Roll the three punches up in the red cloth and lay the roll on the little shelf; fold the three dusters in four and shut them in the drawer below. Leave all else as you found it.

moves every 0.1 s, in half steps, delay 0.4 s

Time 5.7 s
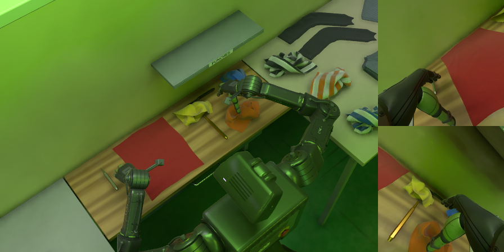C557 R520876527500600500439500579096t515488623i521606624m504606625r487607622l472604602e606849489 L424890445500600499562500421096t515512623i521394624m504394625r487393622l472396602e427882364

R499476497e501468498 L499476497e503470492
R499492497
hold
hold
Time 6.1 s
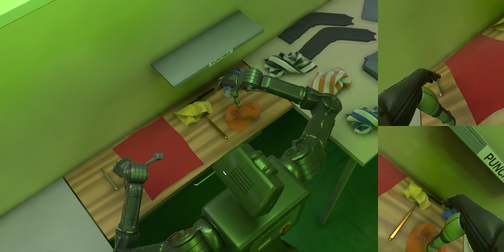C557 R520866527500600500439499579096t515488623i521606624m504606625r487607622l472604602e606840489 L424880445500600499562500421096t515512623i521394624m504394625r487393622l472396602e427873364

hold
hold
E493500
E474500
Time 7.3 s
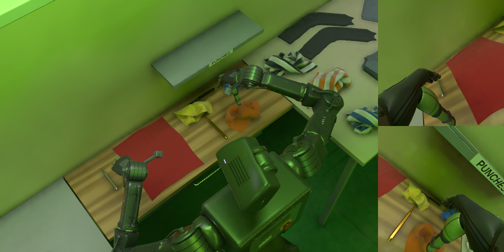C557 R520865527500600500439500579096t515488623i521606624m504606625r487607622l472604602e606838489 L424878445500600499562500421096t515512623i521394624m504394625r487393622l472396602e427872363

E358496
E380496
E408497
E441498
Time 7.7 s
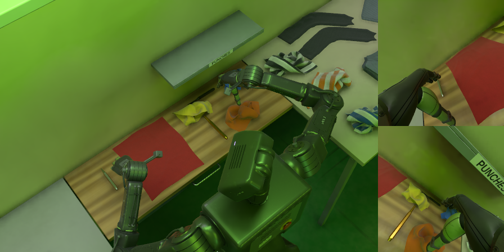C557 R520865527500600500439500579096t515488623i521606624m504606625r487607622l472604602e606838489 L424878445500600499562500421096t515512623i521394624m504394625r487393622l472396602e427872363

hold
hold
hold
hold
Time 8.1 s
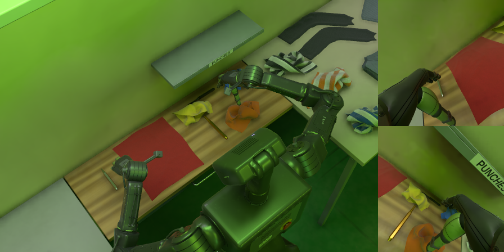C557 R520865527500600500439500579096t515488623i521606624m504606625r487607622l472604602e606838489 L424878445500600499562500421096t515512623i521394624m504394625r487393622l472396602e427872363

hold
hold
Rt500501500i500499500m500499500r500499500l500499500 L499498497500502500500t500499500i500501500m500501500r500501500l500501500
R499500490502498501500t500512501i500488501m500488500r500488500l500491505 L494500499500508500500t500489501i500512501m500512500r500512500l500509505
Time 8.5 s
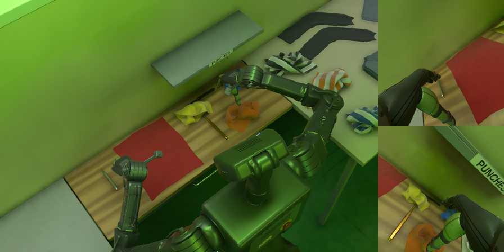C557 R520865527500600500439500579096t515488623i521606624m504606625r487607622l472604602e606838489 L424878445500600499562500421096t515512623i521394624m504394625r487393622l472396602e427872363

R495502484504496505500t500512501i500486501l500492504 L484502500500516500500t500488501i500514501r500512500l500508504
R494504478505494507500t500514501i500487500m500488500r500489500 L477504501500524500500t500486501i500513500m500512500r500512500
R494506474507492508500t500513500i500488500m500488500r500488500l501489503 L472504500503530499500t500487500i500512500m500512500r500512500l501511503
R493506471507492508500t500513500i500488500m500488500r500488500l500487502 L472506500503532499500t500488500i500512500m500512500r500512500l500513502
R493506471507492508500t500512500i500488500m500488500r500488500l500488501 L472506500502534501500t500488500i500512500m500512500r500512500l500512501
R492508473508492509500t500511500i500488500m500488500r500488500l500493499 L473506503500534500500t500489500i500512500m500512500r500512500l500507499
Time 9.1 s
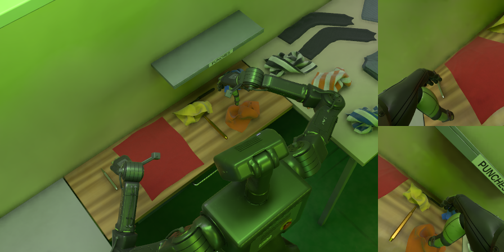C557 R519866525497600503437496577077t515501624i521591625m504594625r488594622l472594607e608838488 L421879446499600499553499415077t515499624i521409625m504406625r488406622l472406607e425870361

R492508473508492509500t500509500i500495500m500489500r500489500l500493499 L475508504501532498500t500490500i500505500m500512500r500511500l500508499
R493506471507492508500t500502500i500496500m500495500r500495500l500497500 L475508504503532499500t500493500i500505500m500505500r500505500l500503500
R493506471507492508500t500502500i500498500m500497500r500497500l500497500 L476508502502532501500t500498500i500503500m500504500r500504500l500504500
R493508471507492508500 L477508503500532500500t500501500i500501500m500501500
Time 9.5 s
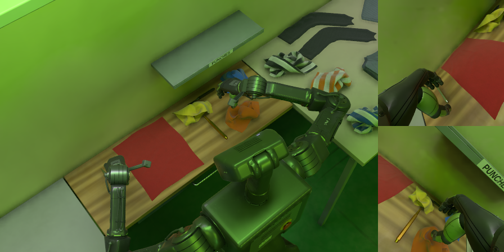C557 R518867520490599508433488573046t515516625i521576625m504578625r488579622l473579610e613838485 L415881446500600499530499405046t515484625i521424625m504422625r488421622l473421610e422867356

R493508471507492508500t501509498i500495499m500497499 L479510504500534500500t500495499i500503499m500503499
R494508474507494508500t500503500i500498500m500499500 L480510507502534501500t500499500i500501500m500501500
R492508473507492508500t500499500i500501500 L483512506502532501500t500495499i500503500m500501500
R493506471507492508500t499497501 L483512506500532500500t500501500i500499500m500499500
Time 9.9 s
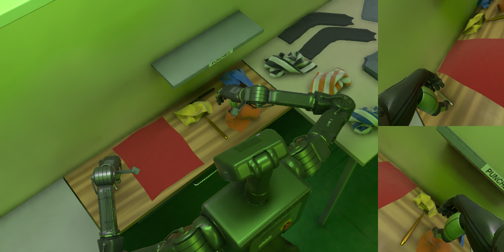C557 R516869514484598513429479568036t515521625i521572625m504572625r488572622l473575609e617837483 L410883447500600500506500400035t515479625i521429625m504429625r488429622l473426609e420865356

R495506472507492508500 L483512506500534500500i500499500
R495508472507492508500 L484510507500534500500
R493508471507492508500 L486512508500532500500
R492508473507492508500 L486512508500532500500
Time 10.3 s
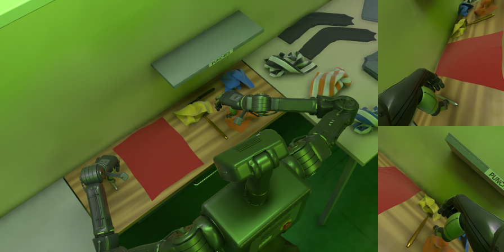C557 R514871509477596517427472563033t515523624i521571625m504571625r488572622l473574609e619837481 L405886449500600500481500402030t515475624i521431625m504430625r488429622l473427609e419863359

R494508474507492508500 L487514507502532501500
R494508474507492508500 L487516507502534501500
R492506470507492508500 L487516507500534500500
R487506465508490509500e503552474 L488516509500532500500
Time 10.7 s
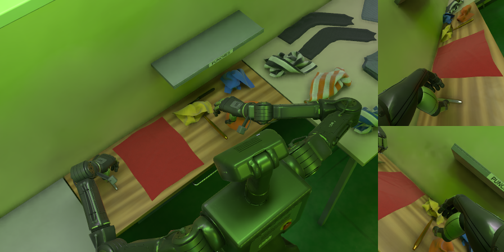C557 R512873503470593520426464556034t515522625i521571625m504571625r488572622l473574609e621837479 L402889451500600499458500409032t515477624i521430625m504429625r488429622l473427609e418860366

R493508471508492509500e503588449 L489518508500532500500
R500510479505494507500e505582446 L492516507500530500500
R501506482505496507500e502556455 L493512505502526501500
R498504483504496505500e500540468 L495510504502520501500
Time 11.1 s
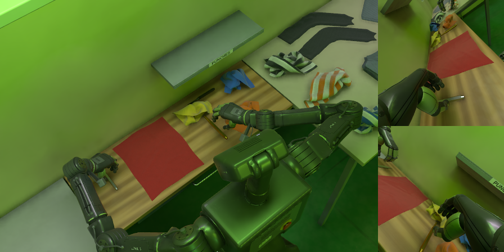C557 R509875497463590523425456549034t515522625i521571625m504571625r488572622l473574609e623842476 L399893453500600500437500422032t515477624i521430625m504429625r488429622l473427609e418857374

R498502487503498502500e497528477 L496508503499514502500
R498500492502498501500e497516489
Re500506496 L500498500500502500500
R501500498
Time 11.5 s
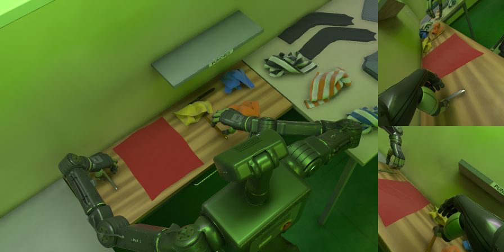C557 R509877493457587525425451544034t515522625i521571625m504571625r488572622l473574609e624856466 L397896455501600500423501436032t515477624i521430625m504429625r488429622l473427609e418853382

hold
R501498498
hold
R502496497
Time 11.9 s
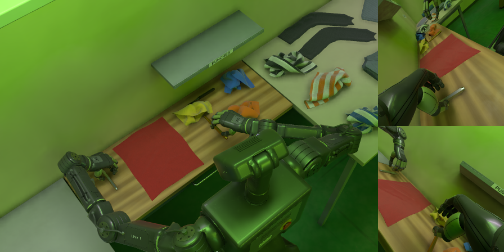C557 R508877493457587525425450543034t515522625i521571625m504571625r488572622l473574609e623858464 L397897455500600500421500439032t515477624i521430625m504429625r488429622l473427609e419851384

R502494497
hold
hold
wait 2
R500500496499500502500
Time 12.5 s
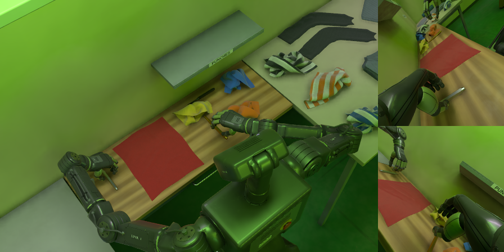C557 R508877493457587525425450543034t515522625i521571625m504571625r488572622l473574609e624857464 L397897455500600500421500439032t515477624i521430625m504429625r488429622l473427609e419852384

R498500492496500503500
R497500489491498504500
R494500485486498504500
R494502483482498504500
R493502480478498506500
R493500475475498509500
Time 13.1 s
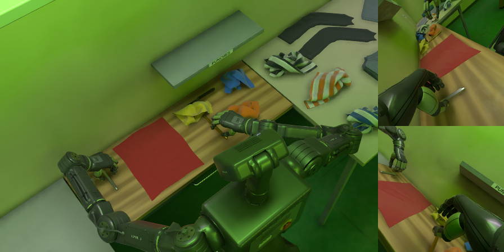C557 R508877491455587522426450545034t515522625i521571625m504571625r488572622l473574609e624858464 L397897455500600500421500439032t515477624i521430625m504429625r488429622l473427609e419852384

R492500470470498508500
R489498466467496509500
R489496466463496509500
R487492465459498511500
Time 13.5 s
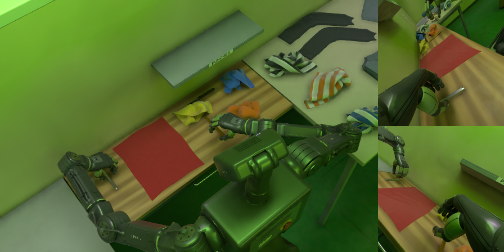C557 R506878487451587507427455551034t515522625i521571625m504571625r488572622l473574609e623857464 L397897455500600500421500439032t515477624i521430625m504429625r488429622l473427609e419852384

R488488464455500511500
R489484462452500512500
R488480464447500512500
R487476465444502514500e498490512
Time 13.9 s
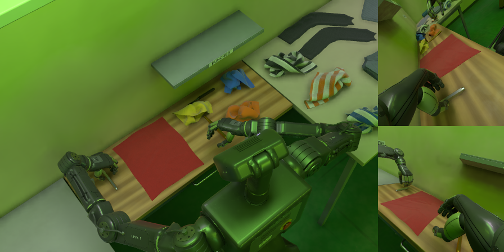C557 R503877479445582483429465561034t515522625i521571625m504571625r488572622l473574609e623856466 L397897455500600500421500439032t515477624i521430625m504429625r488429622l473427609e419852384

R488470468440502512500
R491464472438504513500 L499496497
R491460479436506512500e498492508
R491458483431506512500e497490510
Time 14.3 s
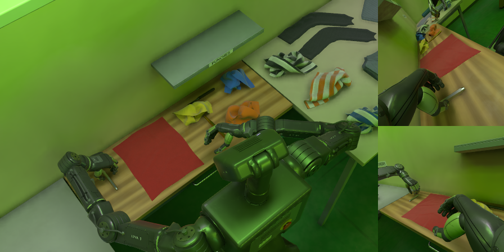C557 R500873470438564454431484571034t515522625i521571625m504571625r488572622l473574609e622855467 L397897455500600500421500439032t515477624i521430625m504429625r488429622l473427609e419852384

R491454492429508513500e497490510
R491450500425510511500e498492508
R492450509423510510500e497492510
R492452518423512510500e497492510
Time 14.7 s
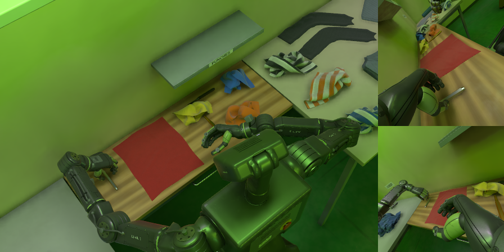C557 R498864465432530433434514574034t515522625i521571625m504571625r488572622l473574609e622853469 L397897455500600500421500439032t515477624i521430625m504429625r488429622l473427609e419852384

R494456527420514508500e498492508
R496458536418516507500e499492506
R495464545418516507500e498492508
R497470551416516506500e498492508
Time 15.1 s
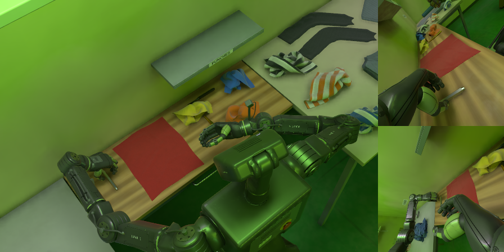C557 R495852467426486435437548561034t515522625i521571625m504571625r488572622l473574609e622851471 L397897455500600500421500439032t515477624i521430625m504429625r488429622l473427609e419852384

R499478559415518505500e498492508
R501488563414520502500e498490508
R503498564416520503500e498490508
R505506565416520503500
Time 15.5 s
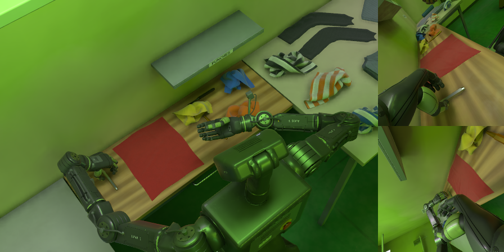C557 R494843478421450464440574529034t515522625i521571625m504571625r488572622l473574609e622849473 L397897455500600500421500439032t515477624i521430625m504429625r488429622l473427609e419852384

R508516564415522500500
R510526560415522500500
R513534555415522500500
R514540549418522500500
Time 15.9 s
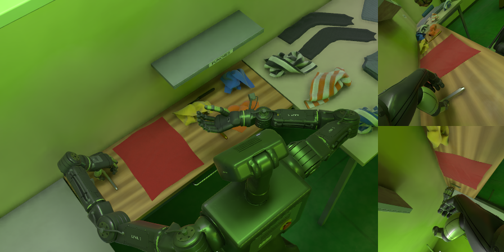C557 R495842494421441513439579488034t515522625i521571625m504571625r488572622l473574609e621847474 L397897455500600500421500439032t515477624i521430625m504429625r488429622l473427609e419852384

R515544543419522498500e499490506
R517548535419522498500e500492504
R519554527419522498500e500490504
R520554518421522497500
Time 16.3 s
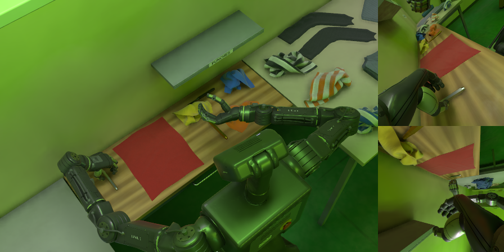C557 R497850508427464557434559453034t515522625i521571625m504571625r488572622l473574609e621844476 L397897455500600500421500439032t515477624i521430625m504429625r488429622l473427609e419852384

R521550507426522497500
R521548500428522498500
R518544492429520496500e498496503
R517540486433518497500e498496503
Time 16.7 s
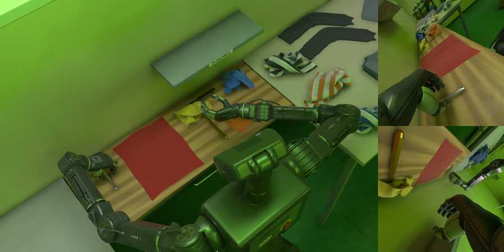C557 R501863516437506578426527438034t515522625i521571625m504571625r488572622l473574609e621842477 L397897455500600500421500439032t515477624i521430625m504429625r488429622l473427609e419851384

R515536481436518496500
R516530479437518497500
R515524474442516497500
R514520471445516496500
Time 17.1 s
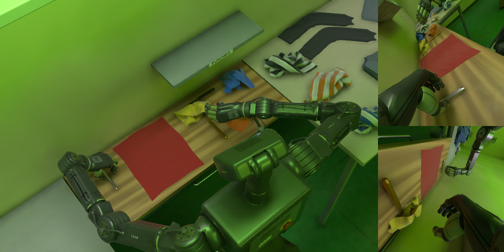C557 R506875515450548572417497444034t515522625i521571625m504571625r488572622l473574609e622840477 L397897455500600500421500439032t515477624i521430625m504429625r488429622l473427609e419852384

R512516470449514497500
R509510471454512497500
R509506473455512498500
R507504476460510498500
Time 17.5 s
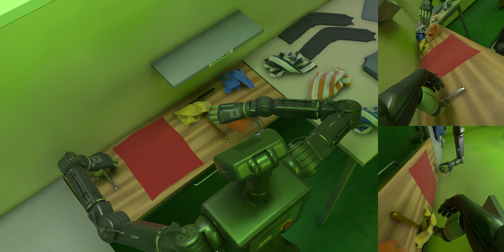C557 R509882509459576550411477461034t515522625i521571625m504571625r488572622l473574609e622838478 L397897455500600500421500439032t515477624i521430625m504429625r488429622l473427609e419852384

R507502476464508498500
R504498477467508497500e500492504
R505496480471508498500
R503496483475506500500
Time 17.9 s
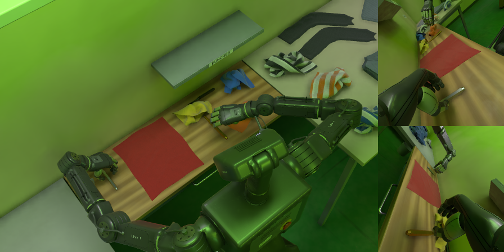C557 R511885503464590525408469478034t515522625i521571625m504571625r488572622l473574609e622838478 L397897455500600500421500439032t515477624i521430625m504429625r488429622l473427609e419852384

R503498483479504500500
R502496488485504498500
R501494489489502499500
R499496493493502501500
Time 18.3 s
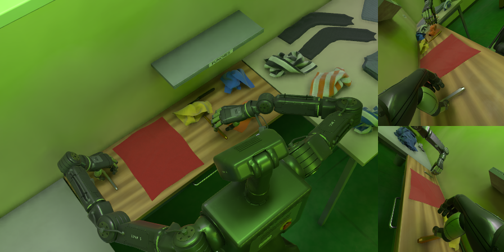C557 R512885498465594506406466490034t515522625i521571625m504571625r488572622l473574609e622836479 L397897455500600500421500439032t515477624i521430625m504429625r488429622l473427609e419852384

R500498496
hold
hold
R500498500501498498500
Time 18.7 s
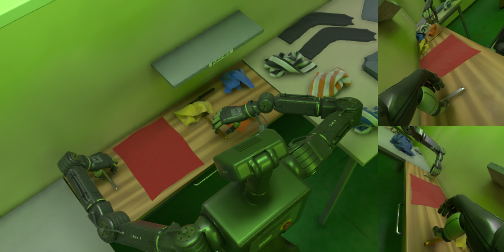C557 R512885496466594499406466495034t515522625i521571625m504571625r488572622l473574609e622836479 L397897455500600500421500439032t515477624i521430625m504429625r488429622l473427609e419852384

R499502506502492497500
R495508513504486493500
R493514521504478489500
R491516525506474485500
R490518526506472485500
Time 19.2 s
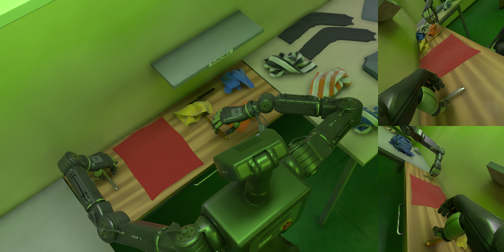C557 R512885496467594498406467494034t515522625i521571625m504571625r488572622l473574609e621837479 L397897455500600500421500439032t515477624i521430625m504429625r488429622l473427609e419852384

R490518526506472485500
R490516526507472483500 L502498497
R491516527507472483500
R491518527506472485500
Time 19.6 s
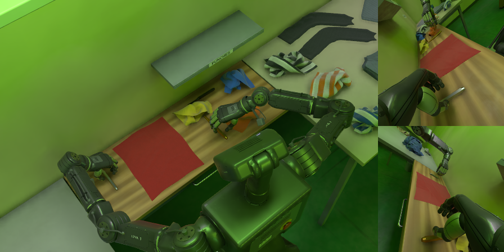C557 R511888501475597497406475478034t515522625i521571625m504571625r488572622l473574609e612845483 L397897455500600500421500439032t515477624i521430625m504429625r488429622l473427609e419852384

R491518525506472485500
R492514523506474485500
R494512519505478487500
R494508515503482490500
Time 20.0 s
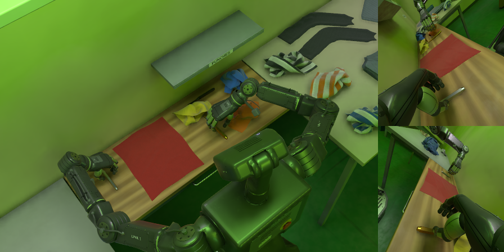C557 R509893508487599497410487458034t515522625i521571625m504571625r488572622l473574609e600849488 L397897455500600500421500439032t515477624i521430625m504429625r488429622l473427609e419852383

R497506510504488493500
R500502504502494497500
R500500500501498498500
hold
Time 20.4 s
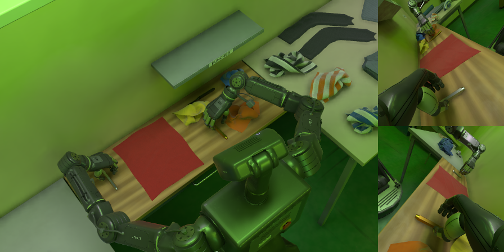C557 R508896513498600499419497442034t515522625i521571625m504571625r488572622l473574609e589850491 L397897455500600500421500439032t515477624i521430625m504429625r488429622l473427609e419852383

hold
hold
hold
hold
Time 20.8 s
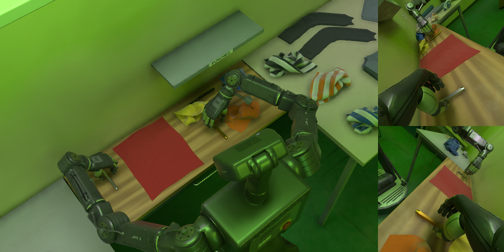C557 R508897514500600500421500438034t515522625i521571625m504571625r488572622l473574609e587850492 L397897455500600500421500439032t515477624i521430625m504429625r488429622l473427609e419852383

R501500498
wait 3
R501506498 L501506498
R501514498 L500514496
R498522499 L500524496
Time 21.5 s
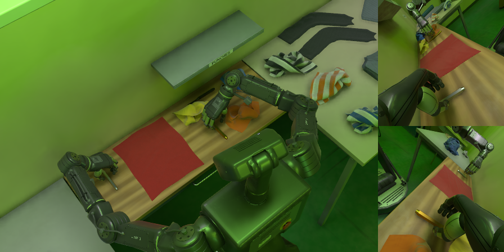C557 R508897514500600500421500438034t515522625i521571625m504571625r488572622l473574609e587850492 L397897455500600500421500439032t515477624i521430625m504429625r488429622l473427609e419852383

R498526499 L500526496
R498526499 L500526496
R498522499 L500524496
R498518499 L500518496
R499512497 L500512496
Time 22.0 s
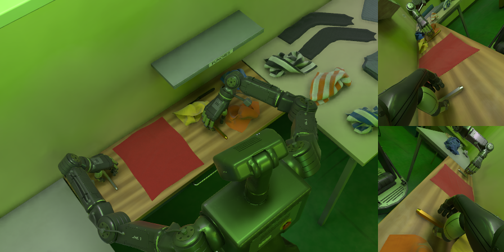C557 R507901514500600500421500438034t515522625i521571625m504571625r488572622l473574609e586852491 L397901455500600500421500439032t515477624i521430625m504429625r488429622l473427609e419853384

Rm500501500
R501508498
hold
hold
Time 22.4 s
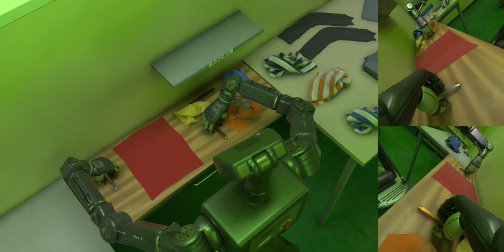C557 R507906515500600500421500438034t515522625i521571625m504571625r488572622l473574609e585853491 L397906454500600500421500439032t515477624i521430625m504429625r488429622l473427609e420854384

R502504497t500506499i500496500m500496500r500495500l500496500 L501502498t500496500i500504500m500504500r500505500l500504500
R502500497 L501504498
Rt500506500i500496500m500495500r500494500l500496500 Lt500496500i500504500m500504500r500505500l500505500
R503498499i500495500m500495500r500494500l500495500 Lt500496500i500504500m500504500r500505500l500505500
Rt500503500m500496500r500494500l500495500 Li500504500m500504500r500505500l500505500
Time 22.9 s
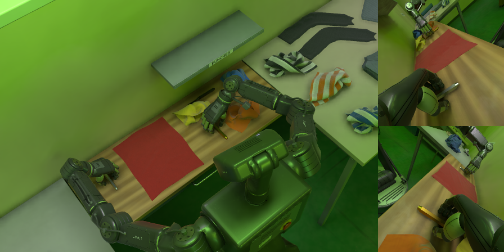C557 R507906515501600500421501438034t515522625i521571625m504571625r488572622l473574609e585853491 L397906454500600500421500439032t515477624i521430625m504429625r488429622l473427609e420854384

Rt500504500i500495500m500495500r500494500l500495500 Lt500496500i500504500m500504500r500505500l500505500
Rt500504500i500495500m500495500r500494500l500495500 Lt500496500i500505500m500504500r500505500l500505500
Rt500504500i500495500m500495500r500494500l500495500 Lt499495500i500505500m500504500r500506500l500505500
Rt500504500i500495500m500495500r500494500l500495500 Lt499495500i500505500m500505500r500506500l500505500
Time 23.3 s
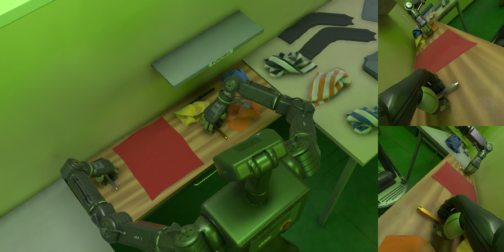C557 R506906514500600500421500438022t515528624i521566625m504565625r488564622l473568609e585853491 L396907454500600500421500439023t515473624i521435625m504435625r488437622l473434609e420854384

R501500498t499500500i500495500m499500500r500499499l500495500 Lt500494500i500505500m500505500r500506500l500506500
Ri500495500m500501500l500495500 Lt500496500i500502500m500505500r500503500l500506500
Rt500504499i500499499m500499499r500498499l500495500 Lt500499499i500500499m500505500r500500499
Rt501513497i500495498m501496499r500499500 Lt500489497i500505498m500501499r500503499
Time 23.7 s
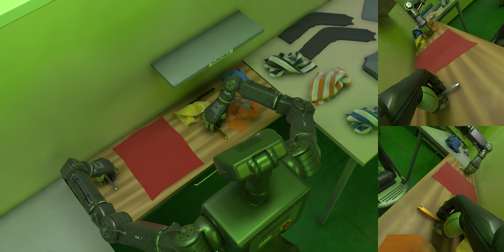C557 R507906514500600500421500438014t515531625i521561625m504559625r487557622l472562609e585853491 L396907454500600500421500439014t515470625i521441626m504440625r487443622l472440609e420854384

Rt502521493i499491496m500494498r500498499 Lr500502499
Rt502525491i499488495m500493497r501497499
Lm500502499r501502499
R501498498m501493497 L501500498
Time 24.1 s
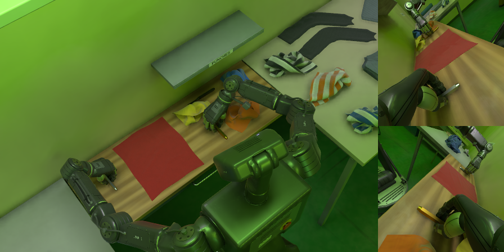C557 R507906514500600500421500438013t515531625i521558626m504559625r487556622l472555609e585853491 L397907454500600500421500439011t515470625i521443625m504444626r487446622l472446609e420854384

R501490498e502490505 L504490497
R499478497t502517494i500491497m501494498 L505478496
R499474497t501508498i500495499m500497499 L505472496
R499474497t500501500i500500501m500499500r499500500l500499500 L505470496i500503500l500501500
R499472497t500499501i500499500 L505470496t501497499i500502500
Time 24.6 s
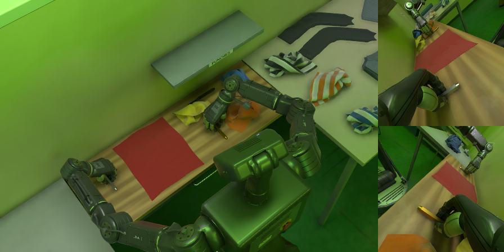C557 R507905514500600500421500438008t515534624i521557625m504558625r488556622l472554609e585852491 L396907454500600500421500439009t515468625i521443625m504443625r488446622l472447609e420854384

R500472496t500502500i500498500m500500501l500499500 L505472496t500501502i500502501m500503501r499501501
R499480497t500499502i500498501m499497501r500497501 L504480497t500500502i500502501
Ri500498501 Lt500499501m500504500r500501500
Rt500501501i500497500 Lt500497499i500503499m500501500
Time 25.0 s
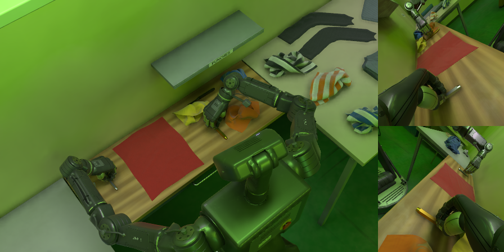C557 R507900514501600500421500438000t516542622i521554624m505554624r488553621l472554609e586850492 L397901454500600500421500439000t515459623i521447625m504445624r488448621l472447609e419854382

Rm500499500 Lt501487496i499508497m500504499
Rt501511496i499493498m501497499 Lt502480492i499512495m500505498
Rt502519492i499488496m501494498 Lt502488496i499508497m500503499
Ri499489496 Lt502494498i499505498m500501499
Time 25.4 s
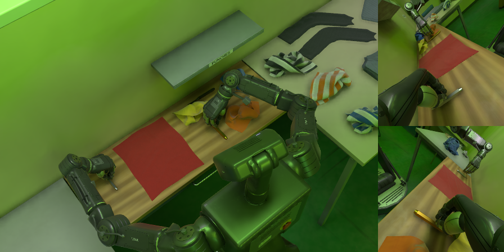C557 R506897514500600500421500438000t515540624i521553626m504551625r487551622l472553609e586850492 L398898453500600500421500439000t515460625i521448626m504449625r487449622l472448609e419854382

Rt501507497i500494497m500498499 Lt501502500i500496501m501502499
Rt500501500i500497499m500501500 Lt500519504i501479504m502511484r501508492l503503497
Rt500501500 Lt498537503i496458501m502512465r503517472l508514485
Ri499497499m500499500 Lt497543500i496458498m502505457r503512455l509517466
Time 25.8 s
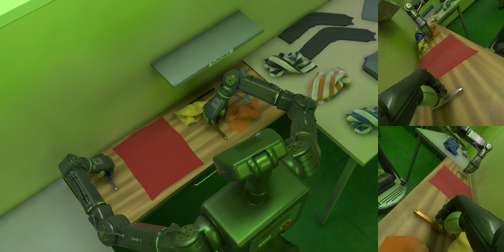C557 R506897514500600500421500438000t515544623i521551626m504549625r487551622l472553609e586850492 L398898454500600500421500439000t514456623i522449626m504450625r488450621l472448609e419854382

Lt502532497i494470495m501496469r501501461l502508461
Lt502523496i496484496r499493476l499498469
Lm500497495r499496490
Rm500500499
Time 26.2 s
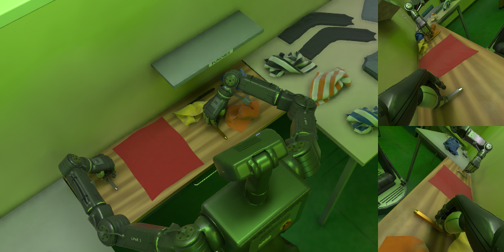C557 R506897514500600500421500438000t515542624i522552626m504550625r487551622l472553609e586850492 L398898453500600500421500439027t514482628i521417629m506463597r490464601l479458599e419854382

Ri500498499 Lr500500498l500500498
Rt500497501i500506502m500497497r500500499
Rt500481503i500520504m501490485r502492491l503496497
Rt498460502i498541501m502488466r503483472l508486485
